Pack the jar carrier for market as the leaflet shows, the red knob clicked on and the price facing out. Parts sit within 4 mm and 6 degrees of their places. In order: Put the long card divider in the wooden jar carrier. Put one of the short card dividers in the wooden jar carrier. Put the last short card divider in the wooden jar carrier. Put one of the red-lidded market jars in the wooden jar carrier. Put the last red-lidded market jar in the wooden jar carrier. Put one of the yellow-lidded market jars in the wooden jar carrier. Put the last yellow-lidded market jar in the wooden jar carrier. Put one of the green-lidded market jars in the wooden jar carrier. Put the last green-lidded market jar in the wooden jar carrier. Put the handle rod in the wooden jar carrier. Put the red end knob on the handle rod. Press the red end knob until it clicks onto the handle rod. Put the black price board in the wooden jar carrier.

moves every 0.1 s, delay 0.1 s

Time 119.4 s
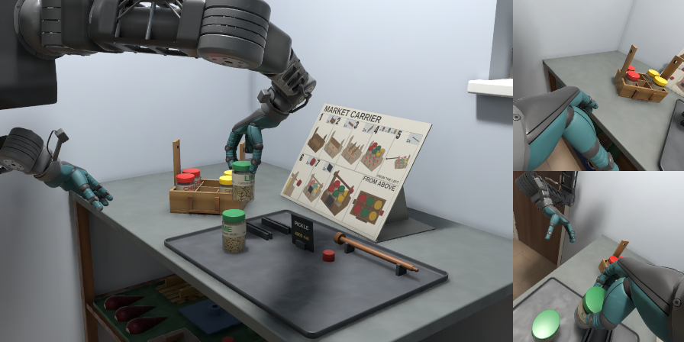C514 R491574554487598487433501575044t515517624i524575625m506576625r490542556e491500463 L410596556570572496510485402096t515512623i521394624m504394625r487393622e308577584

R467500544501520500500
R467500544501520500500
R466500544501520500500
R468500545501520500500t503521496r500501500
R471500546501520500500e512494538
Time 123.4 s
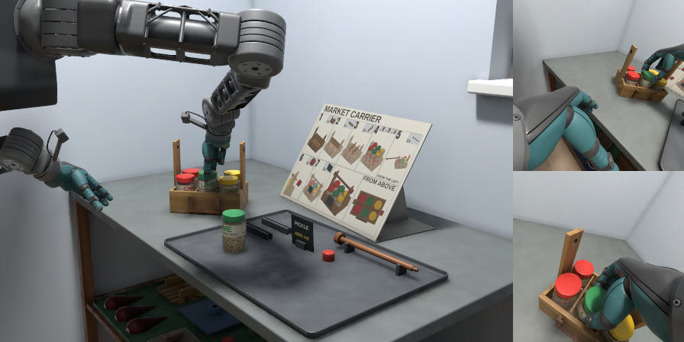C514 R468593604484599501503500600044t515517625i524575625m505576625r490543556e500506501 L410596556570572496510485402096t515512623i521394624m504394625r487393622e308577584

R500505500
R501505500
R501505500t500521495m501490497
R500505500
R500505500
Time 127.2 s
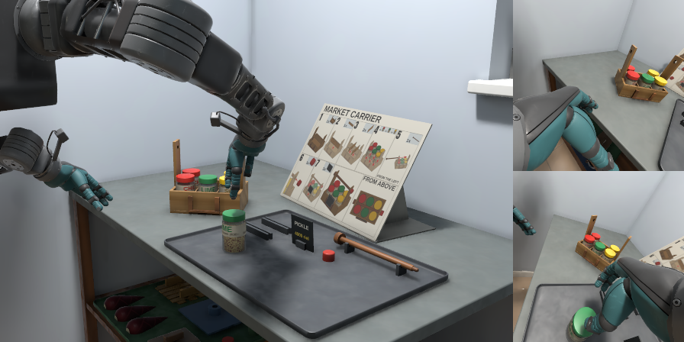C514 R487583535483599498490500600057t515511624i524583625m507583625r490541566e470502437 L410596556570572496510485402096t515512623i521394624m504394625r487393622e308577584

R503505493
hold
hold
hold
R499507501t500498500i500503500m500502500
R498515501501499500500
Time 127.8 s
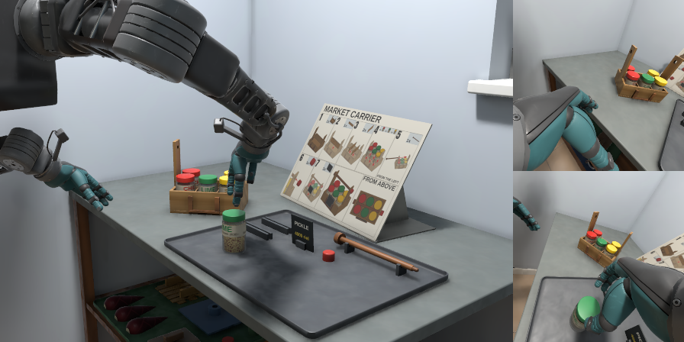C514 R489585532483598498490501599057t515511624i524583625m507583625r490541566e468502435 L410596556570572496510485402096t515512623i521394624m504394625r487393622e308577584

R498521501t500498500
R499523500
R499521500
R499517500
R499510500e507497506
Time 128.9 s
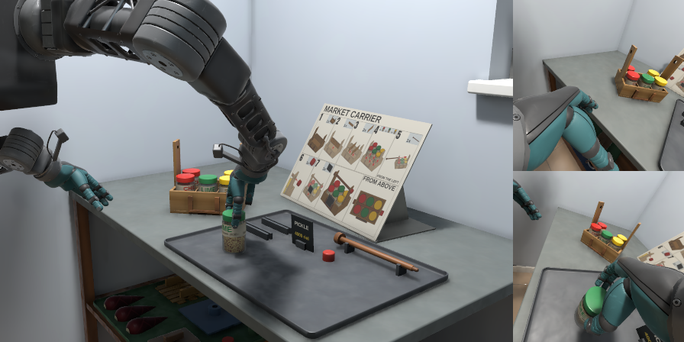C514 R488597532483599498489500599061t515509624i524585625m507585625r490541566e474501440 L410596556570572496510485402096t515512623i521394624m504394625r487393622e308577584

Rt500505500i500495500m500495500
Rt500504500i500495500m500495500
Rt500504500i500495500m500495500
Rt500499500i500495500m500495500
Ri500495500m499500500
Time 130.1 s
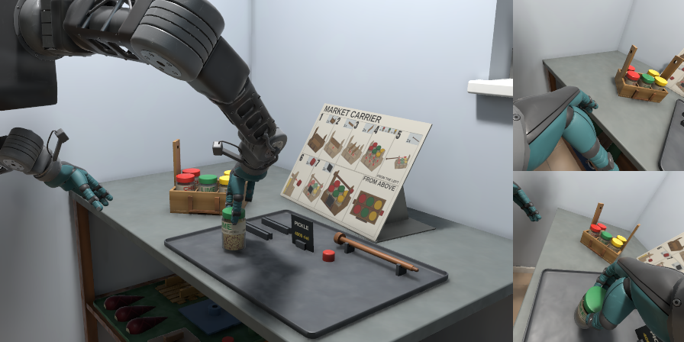C514 R488595532483599498489500599044t515516624i524575625m506576626r490541562e473501439 L410596556570572496510485402096t515512623i521394624m504394625r487393622e308577584

R496456528500507501500r500500497
R495454533500509501500
R494458537500510500500r500501497
R493464542500510500500
R493474548500511500500
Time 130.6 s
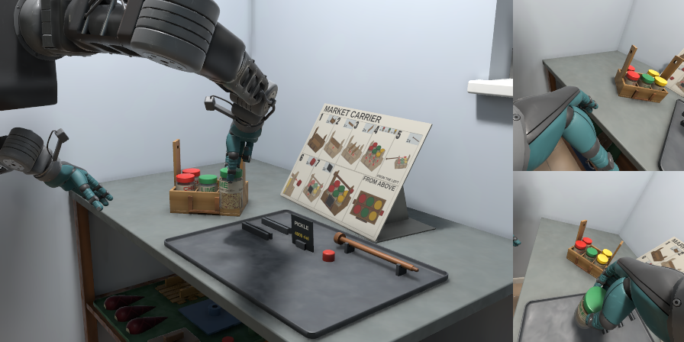C514 R486576544482598500500500600044t515516625i524574625m506576626r490541558e473499439 L410596556570572496510485402096t515512623i521394624m504394625r487393622e308577584

R492483553500512500500r500501499
R491491555500513500500
R491496556500512501500
R491499556501512501500
R491499556501513500500e528499557
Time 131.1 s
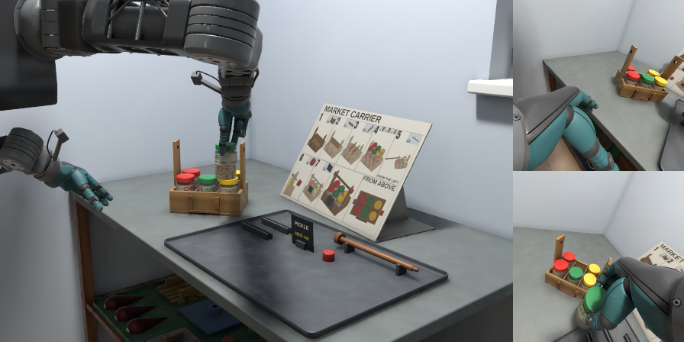C514 R482567572483598503521501598044t515516625i524574625m506576626r490543556e488500458 L410596556570572496510485402096t515512623i521394624m504394625r487393622e308577584

R491499555500513500500
R492499556500513499500
R492500556500513500500
R491500556500512500500
R492499556500512500500
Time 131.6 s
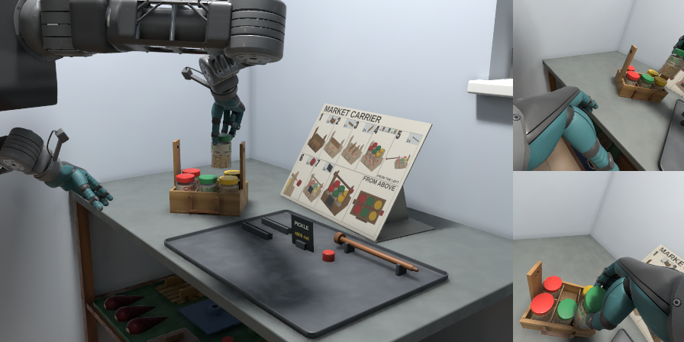C514 R477567600484598507542501591044t515516625i524574625m506576626r490543556e499500488 L411596556570572496511485402096t515512623i521394624m504394625r487393622e308578584

R491499555500512500500
R491499550501513499500e495501555
R490499539501514499500
R490506516500514499500
R491520488500513500500
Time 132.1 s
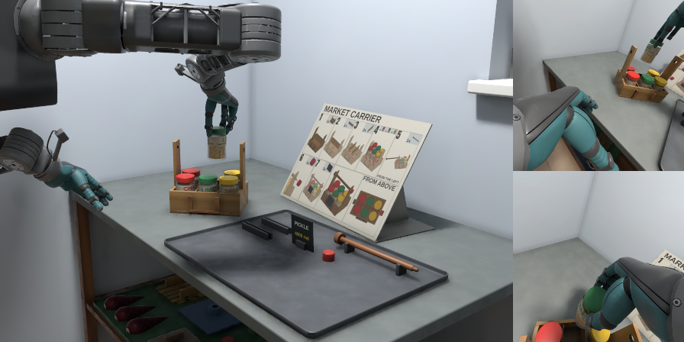C514 R473566626486598511561500580044t515516625i524574625m506576626r490543556e498502517 L410596556570572497511485402096t515512623i521394624m504394625r487393622e308577584

R494530473500510500500
R496532475500507500500
R498523486
R499512495500501500500
hold
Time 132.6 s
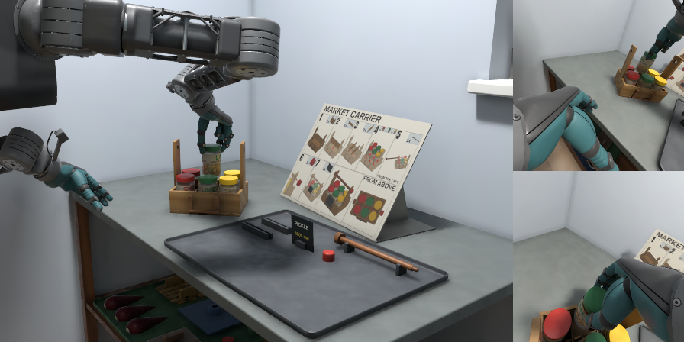C514 R469579619488598513572500569044t515516625i524574625m506576626r490543556e498508516 L410596556570572496510485402096t515512623i521394624m504394625r487393622e308577584

hold
hold
hold
R500500500499500499500
R500502500
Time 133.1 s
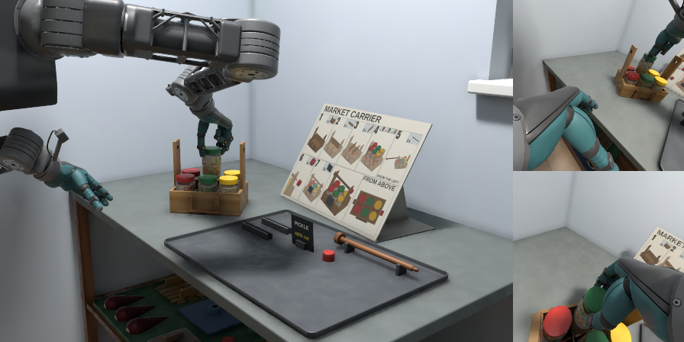C514 R470579618488598513572500569044t515516625i524574625m506576626r490543556e498509516 L410596556570572496510485402096t515512623i521394624m504394625r487393622e308577584

R500504500e499499504
R500505500e500498502
R500505500
R500505500
R500505500
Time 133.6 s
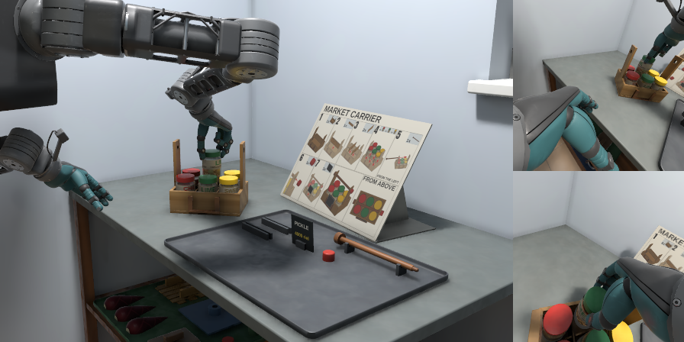C514 R469582618489599512572500569044t515516625i524574625m506576626r490543556e498509517 L410596556570572496510485402096t515512623i521394624m504394625r487393622e308578584

R501505501
R501506500
R500505500
R500505500
R500505500
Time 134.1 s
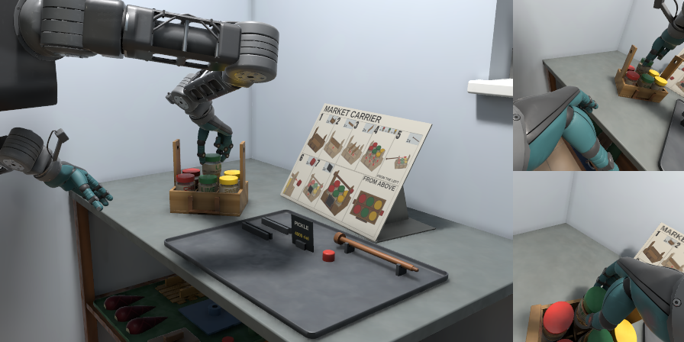C514 R469585618489599512572500569044t515516625i524574625m506576626r490543556e497510517 L410596556570572496510485402096t515512623i521394624m504394625r487393622e308578584

R500505500
R500505500
R500505500
R500505500
R500505500
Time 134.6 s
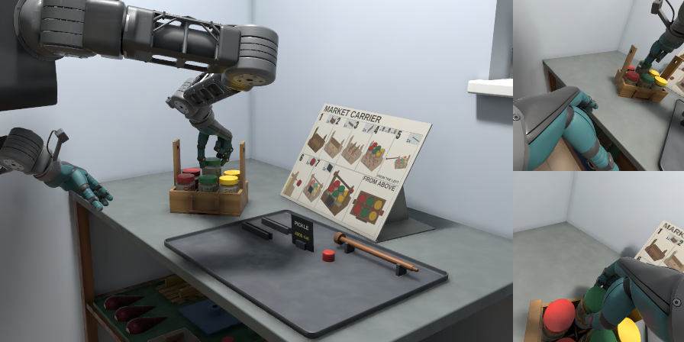C514 R469588618489599512572500569044t515516625i524574625m506576626r490543556e497512517 L410596556570572496510485402096t515512623i521394624m504394625r487393622e308578584

R501505500
R500505500
R500505500
R500505500
R500505500
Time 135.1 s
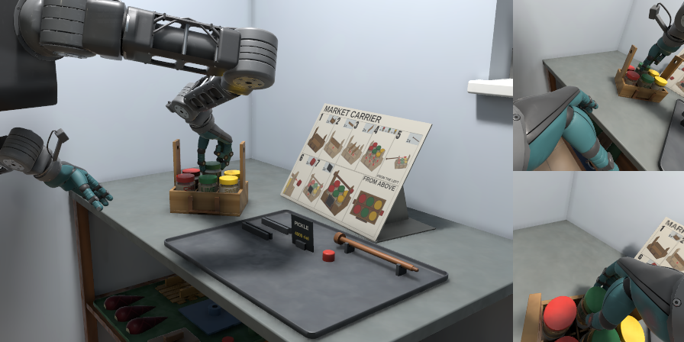C514 R470591618489599512572500569044t515516625i524574625m506576626r490543556e497513518 L410596556570572496510485402096t515512623i521394624m504394625r487393622e308578584

R500505500
R500505500
R501505500
R501505501
R500505501
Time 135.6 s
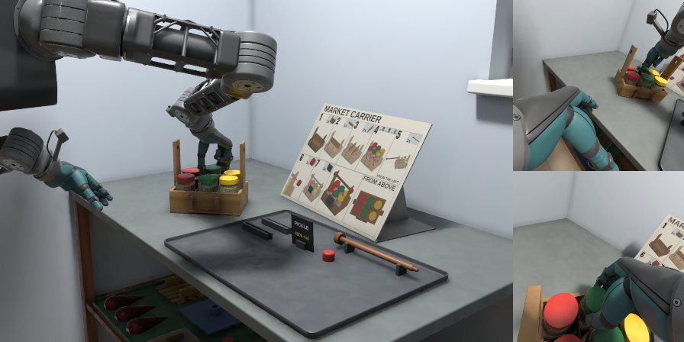C514 R470594618489599512572500569044t515516625i524574625m506576626r490543556e496515518 L410596556570572496510485402096t515512623i521394624m504394625r487393622e308578584

R500505500
R500505499
R500505499
R500503500e499500503
Re500497503
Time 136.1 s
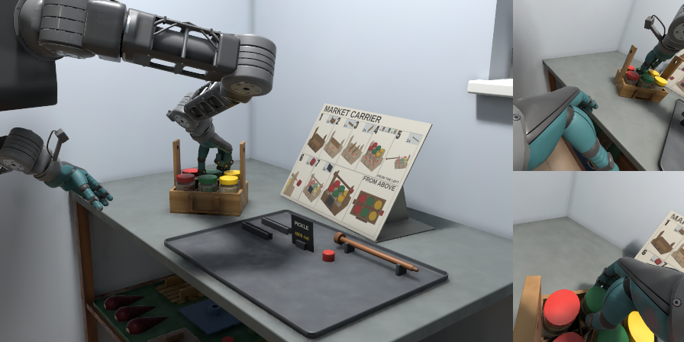C514 R469596618489599512572500569044t515516625i524574625m506576626r490543556e496516518 L410596556570572496510485402096t515512623i521394624m504394625r487393622e308578584

hold
hold
hold
Rt501511498i499495499m501494498
R500501500t500499500i500499500m500499500
Rt500498500i500502500m500502500
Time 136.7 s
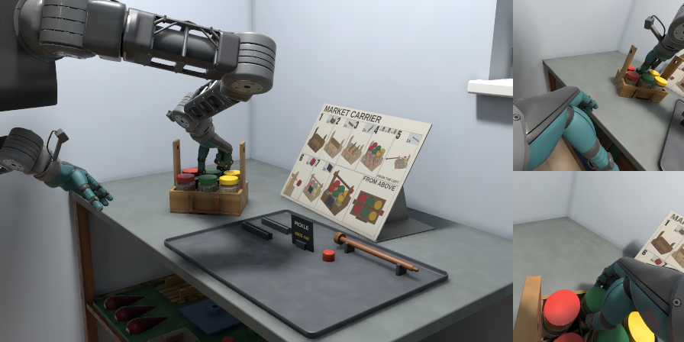C514 R470596618489599512572500569045t515515625i524574625m506576625r490543556e496515519 L410596556570572496510485402096t515512623i521394624m504394625r487393622e308578584

Rt500497500i500505500m499505500
Rt500495500i500509500m500508500r500499502
Rt500496500i500506500m500506500r500499505
Rt500499500m501502500r500498507
Rr500498506
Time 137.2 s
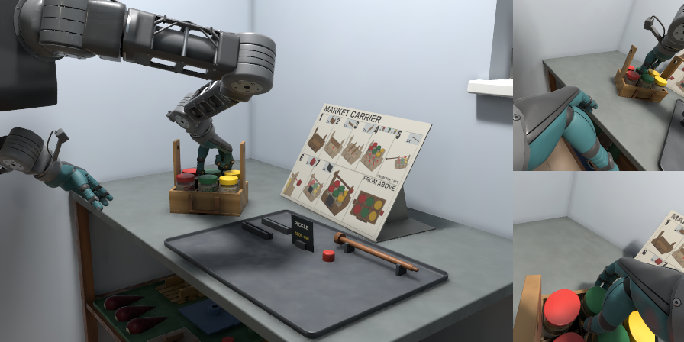C514 R470596618489599512572500569059t515509625i524583625m506583626r490541559e496516519 L410596556570572496510485402096t515512623i521394624m504394625r487393622e308578584

R500494500r500499505
R500483499t500501500
R499471492
R497464480499501499500
R496470477
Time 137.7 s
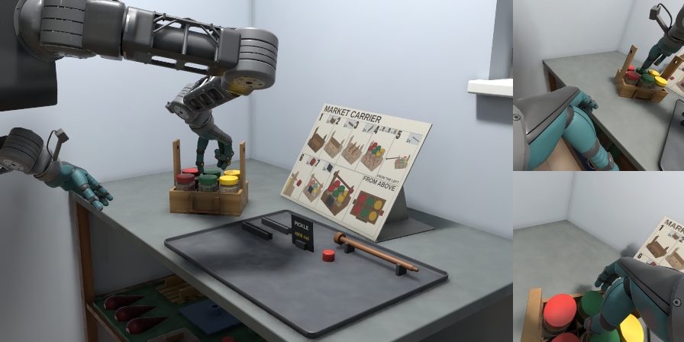C514 R469589616489599512572500569057t515511625i524583625m506583626r490540565e497513517 L410596556570572496510485402096t515512623i521394624m504394625r487393622e308578584

R498484486
hold
R500499501
hold
hold
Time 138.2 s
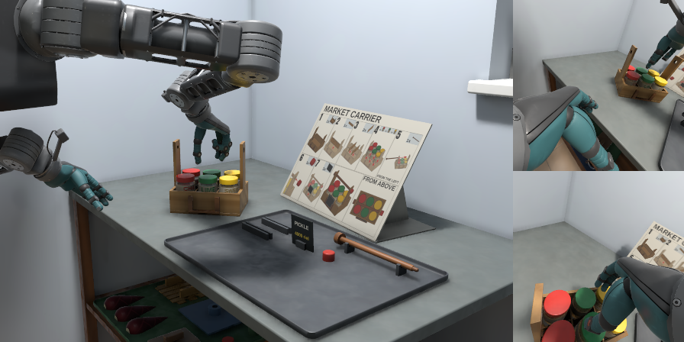C514 R468583611489599511573500568057t515511625i524583625m506583626r490540566e498510511 L410596556570572496510485402096t515512623i521394624m504394625r487393622e308578584

hold
R497499479497501497500t500512500i500488500m500488500e502494491
R494497457494502495500e503492480
R497497444493503494500t500511500i500488500m500487500e503494469
R504500445493503494500t500504500m500494500e502494466
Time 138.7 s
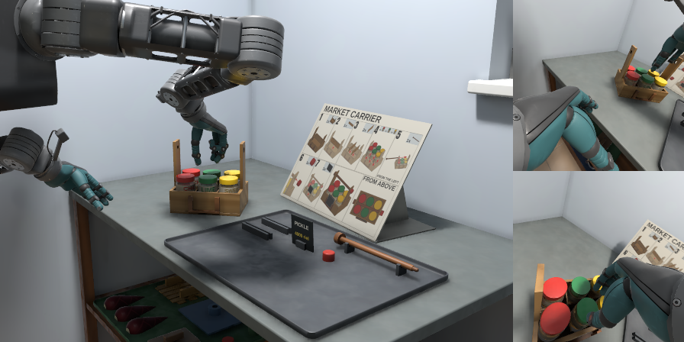C514 R467582601494600506574500567036t515521625i524572626m506572626r490540566e499508508 L411596556570572496510485402096t515512623i521394624m504394625r487393622e308578584

R517501451494503495500t500503500i500496500m500496500
R530500457496502496500t500501500
R540500461497502498500t500507498i499496499m500496498
R544500464497501498500t500503500i500500499m500500499
R545500467i500501500m500501500
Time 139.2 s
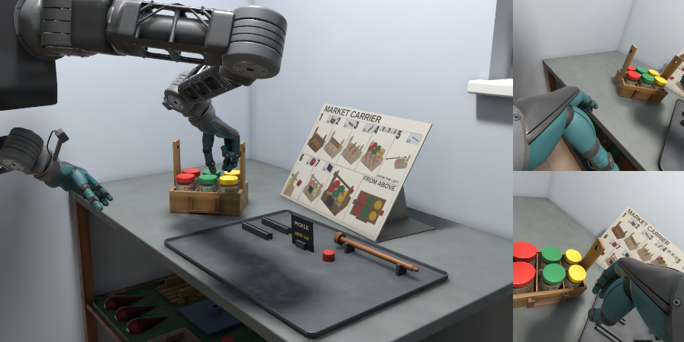C514 R480582577501600499577500564023t515527624i523565625m506565625r490540566e498505486 L410596556570572496510485402096t515512623i521394624m504394625r487393622e308577584

R545499468498501498500
R545500467498502498500
R545500467
R546500468498501499500
R546499467498501498500
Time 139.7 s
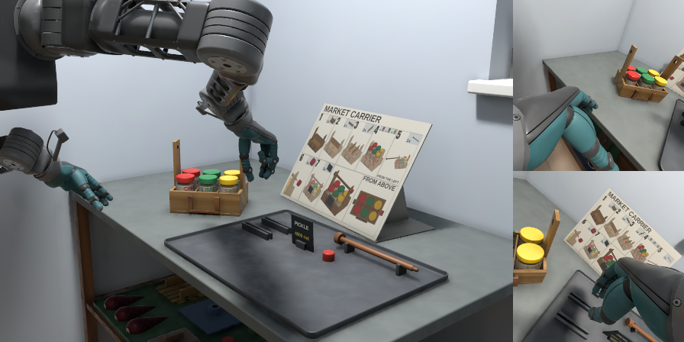C514 R503582561503600496578500563025t515527625i524567625m506567625r490540566e491502463 L410596556570572496510485402096t515512623i521394624m504394625r487393622e308577584

R546500467498501498500
R545500467498501498500
R545500468498501498500
R545500468498501498500e488499486
R546500467498501498500e489500487
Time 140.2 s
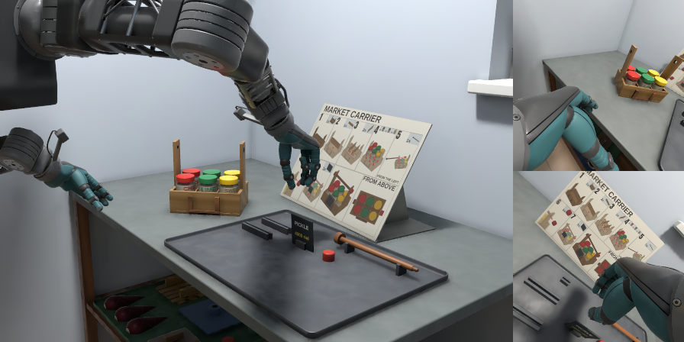C514 R526582544506599492579500561025t515527625i524567625m506567625r490540566e484500451 L410596556570572496510485402096t515512623i521394624m504394625r487393622e308577584

R546501467e492501491
R544508468499501499500e497500497
R542516470499501499500e501501502
R536528474499501499500
R531536478
